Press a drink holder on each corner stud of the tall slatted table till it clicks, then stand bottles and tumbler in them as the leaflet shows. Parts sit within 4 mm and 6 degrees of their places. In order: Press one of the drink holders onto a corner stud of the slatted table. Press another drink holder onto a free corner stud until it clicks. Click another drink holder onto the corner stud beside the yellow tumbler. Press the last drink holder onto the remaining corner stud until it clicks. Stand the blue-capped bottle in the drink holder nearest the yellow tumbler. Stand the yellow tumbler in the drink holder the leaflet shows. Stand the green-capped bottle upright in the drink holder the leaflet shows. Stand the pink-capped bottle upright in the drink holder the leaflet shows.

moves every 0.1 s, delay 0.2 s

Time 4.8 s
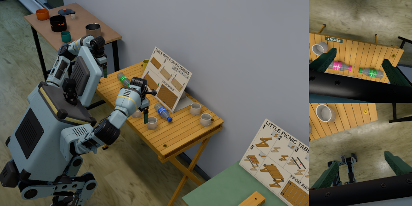C539 R478811604501600499555499416110e443778538 L413811711501600500445501583110e354793745

hold
R500498500 L500498500
R499495500e498494500 L499494500e499494499
R499490499e497488499 L499489499e498489498
R499485499e496482499 L499485499e497484498
R499481500e496478500 L499482499e497481497
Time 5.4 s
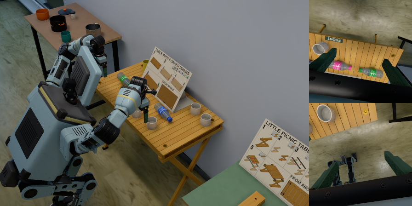C539 R478809604501600499555499416110e443775538 L412808710501600500445501583110e354790744

R500477500e495476501 L500478500e497478496
R500474500500500499500e495475502 L500474500e499478495
R500475500e496476501 L500475500501500499500e499478496
R500477500e496476501 L500477500e498478496
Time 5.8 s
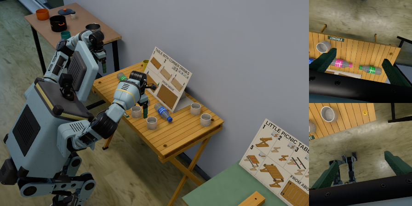C539 R478799604501600499555499416110e441765539 L412798710501600500445501583110e353781743

R500479500e497478501 L500479500500500500500e498479496
R500480500e497479501 L500480500e498479496
R500481500e497479501 L500481500e498480497
R500480500e497479501 L500480500e498480497
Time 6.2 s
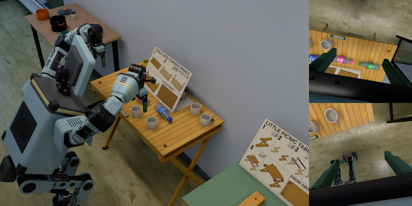C539 R477789604502600499555499416110e439755540 L412788710501600500445500584110e352772741

R501480500e498480501 L501480500e498480497
R501481500e498480500 L501481500e498480497
R500480500e498479501 L500480500e498480497
R500479500e497479501 L500479500e498479497
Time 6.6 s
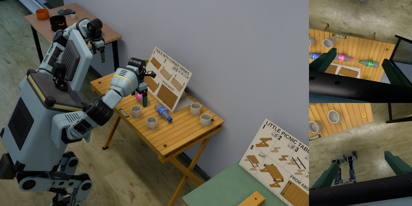C539 R478780604502600499555499416110e438746540 L412780710501600500445500584110e351763739

R500480500e498480501 L500480500e498479497
R500479500e498480501 L500479500e498479497
R500479500e498480501 L500479500e499479497
R500479500e498479501 L500479500e499479497
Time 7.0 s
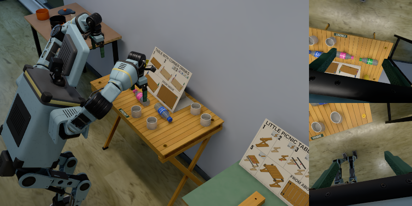C539 R478770604502600499555499416110e437737541 L412769710502600500445501583110e351754738

R500479500e498479501 L501480500e498479497
R500478500e498479501 L500478500e498479497
R501478500e498479501 L500478500e498479497
R500479500e498479501 L500479500e498479497
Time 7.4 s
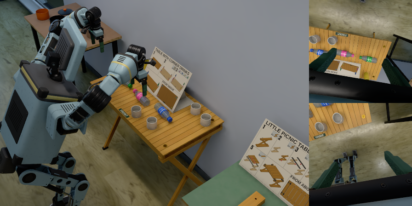C539 R477762604502600499555499416110e437728541 L412761710501600500445500583110e350745737

R500481500e498479501 L500480500e498480497
R500481500e498479501 L500480500e499480497
R501481500e498479501 L501481501e499481498
R501484501e499480500 L501485501e498482499
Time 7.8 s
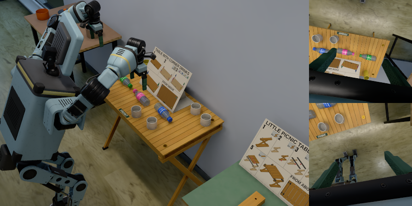C539 R478753604501600499555499416110e436719542 L412752710501600500445500584110e350735735

R501490501e500484500 L501490501e497485500
R501495500500500501500e501491500 L501495501e499492500
R501500500 L500500501499500501500e501498500
L500500500
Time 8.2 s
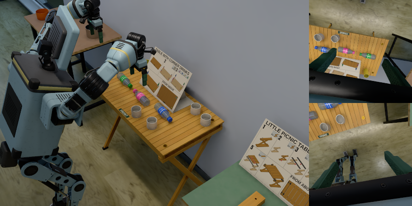C539 R478748604501600499555499416110e436712542 L413748711501600500445500583110e349729735

hold
hold
R499498500
B501500500
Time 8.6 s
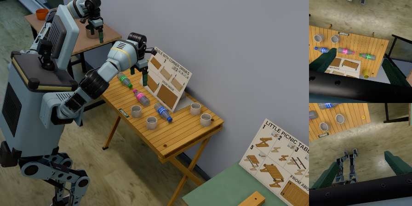C539 R478749604501600499555499416110e436712542 L413748711501600499445501583110e349730735

B507498501
B517494502
B528490503
B539487504
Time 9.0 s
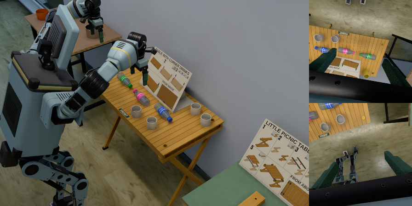C539 R480748605501600500555499416110e439712543 L414747711501600500445501583110e352729736

B547484505
B554482505
B558480506
B561479506
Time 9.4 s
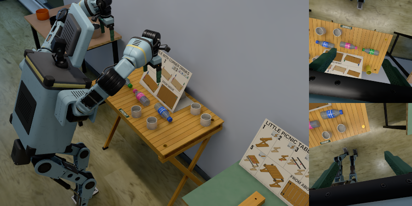C539 R501748613501600499556499417110e460712550 L434748718501600500444501583110e370730741

B563479506
B562479506
B559480506
B554482506
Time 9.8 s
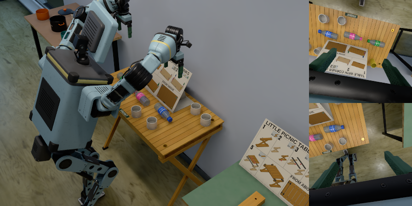C539 R533748624501600499558499418110e489712559 L463748728501600500442501581110e395729749

B547484505
B539487504
B530490503
B520493502
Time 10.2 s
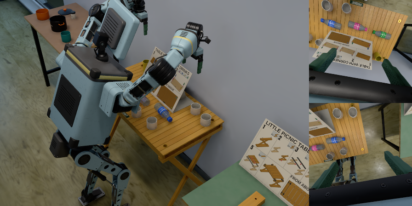C539 R551749632500600499559499419110e511712567 L480748735501600500441501581110e415729755

B509497501
hold
hold
hold
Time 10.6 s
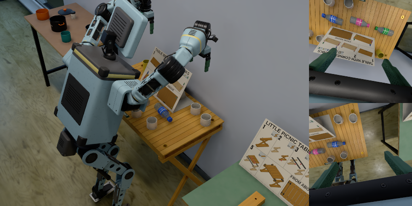C539 R556748634501600499559499419110e517712569 L484748736501600500441501580110e420729757

hold
hold
hold
hold
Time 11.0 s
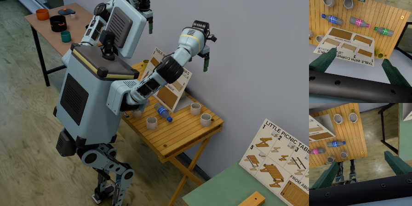C539 R556748634501600499559499419110e517712569 L485748736501600500441501580110e420729757

R496514493503497498483e506514480 L497511494500499500483e493497501
R493530485505494496500e509526460 L496524488500498500500e490499504
R491540478507493494500 L495532482500498500500e492505507
R490542476509492494500 L495535479500498500500
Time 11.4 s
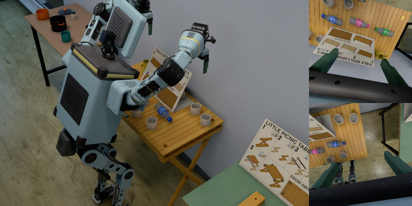C539 R554757629505600504564500423093e519718561 L483754733501600500439501579093e417729758

R488545477509491494500 L493539480500497500500
R488545478509491493500 L493539480500497500500
R489546479508491493500 L493539480499497500500e499510506
R490546482508491494500 L494538479499497500500
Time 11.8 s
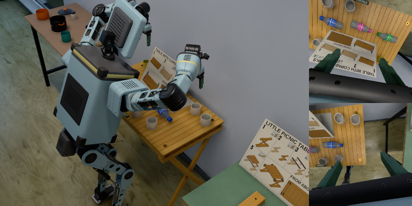C539 R550774620513598517572503431093e519737539 L481769725501600500436500577093e416734762

R492548490508491494500 L494538479
R494551498508491494500 L494538479500498500500
R498552509508491494500 L493539480500497501500
R501550518509491494500 L493539480500497500500
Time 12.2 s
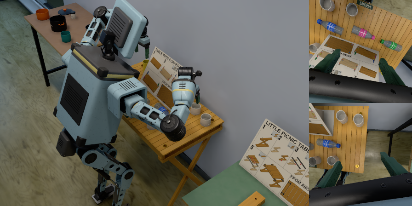C539 R546795615519593532581503442093e520772528 L478786716501600500434501575093e418739763

R504547525509491493500 L493539479500497500500
R506542531508492493500e499501498 L494538479499497500500
R507533529506494495500e507469502 L495532483
R507524523504496496500e511441505 L496525487500499500500
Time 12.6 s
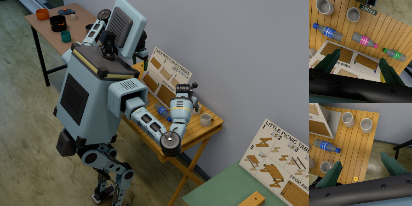C539 R548817628523585547589501455093e518786528 L475805706500600500430500571093e423744763

R507518520504497497500e514434513 L496521489500498500500
R507519520503498498500e518441524 L496521489
R508520524e524453536 L496523488500499500500
R509522528e528468545 L496526486500498500500
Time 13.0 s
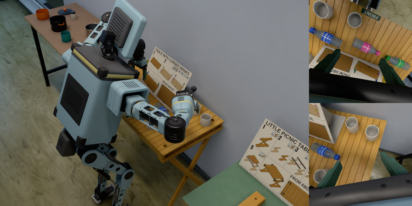C539 R551826637524582552591499459093e524761533 L474815701500600500428500570093e428747762

R510523531 L496528485
R512526537500500500500 L494533483500498500500
R513528542 L493537480500497500500
R514528546 L494538479499497500500
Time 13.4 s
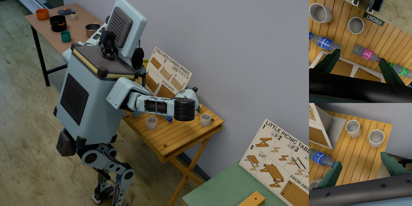C539 R555835649524582552591499459093e536751554 L472826695500600500427500568093e435753760

R514528547 L494539479499497500500
R514528547 L493538480e522522486
R513526544 L494534481500498500500
R511521538 L495528484500498500500
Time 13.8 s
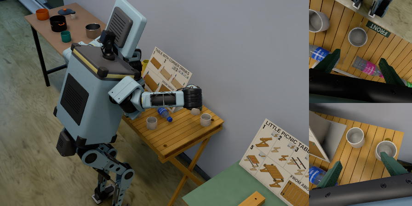C539 R560848669523582552591500459093e546756578 L469843686500600500424500565093e445763755

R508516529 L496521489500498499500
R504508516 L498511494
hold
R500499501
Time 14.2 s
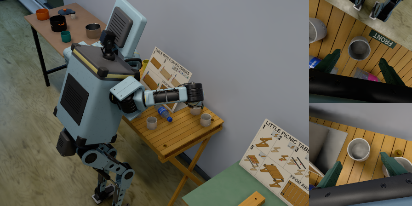C539 R564855680523582552591500459093e548761591 L468853681500600500422500563093e451770751

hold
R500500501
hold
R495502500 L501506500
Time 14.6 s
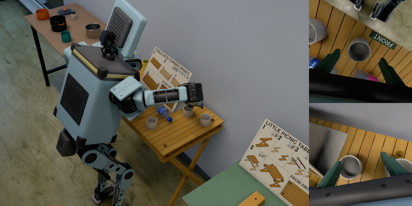C539 R564855681524582553591500459093e548761591 L468853681500600500422500563093e451770751

R481508499 L503520500
R477516502 L504531500
R489526511 L503534500
R502531518 L501531500e503519495
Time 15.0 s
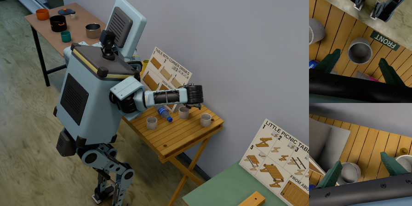C539 R557860681524582553591500459093e548766591 L469862681500600500422500563093e452776750

R507531516 L500527500e503516495
R506522513 L500521500
R504513504 L500511500
R503513501498500498500
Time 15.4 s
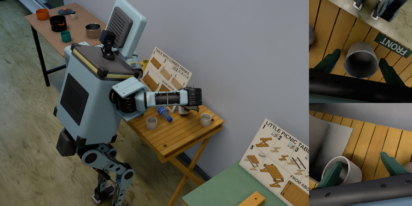C539 R558867688522581554591502460093e548774599 L469873681500600500422500563093e453783748

hold
R503512500497500497460 L502500501500500500460
R503512500497501497460 L501500501500500500460
R504512499497501497460 L501500501500500500460
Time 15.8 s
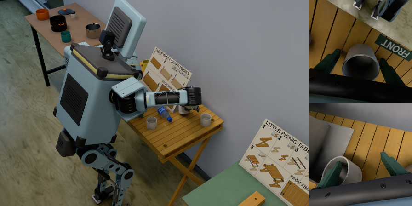C539 R558867689520581555592504461083e548773599 L469873681500600500422500563084e453784748

R506512498497501497460 L502500501500500500460
R503504501499501497460 L502499501500500500490
R502501498499501497460 L500499500500500500490
R502502498499500498468 L500500500500500500490
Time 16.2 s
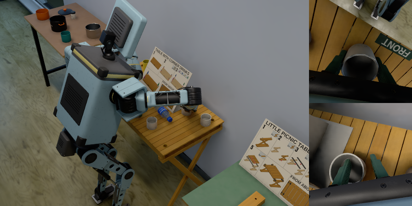C539 R559870689522582553592502460032e548775600 L469873681500600500422500563067e453784748

hold
L500500500
hold
R500499499 L499495502499500501500
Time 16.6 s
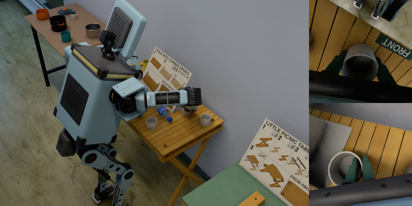C539 R559870688523582552592500460011e548775600 L469873681500600500422500563067e453784748

R499490498500499500500 L496484506497498501500
R497483493501497500500 L489477514493496501500
R492484483500492500500 L479480526489494502500
R487491475500489500500 L472486535486491503500
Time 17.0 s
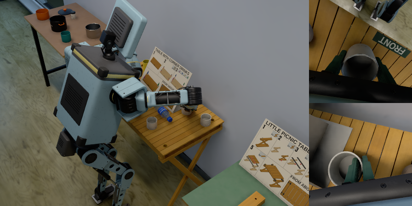C539 R558866686521582554593500463011e548772598 L466866685499600493420504560067e447780754

R486494473500487501500 L470490539485490503500e425491543
R485497472500487501500 L470492539486489503500e421491535
R485497471500487500500 L470493540486488502500e416494525
R485499470500487500500 L470494540487487502500
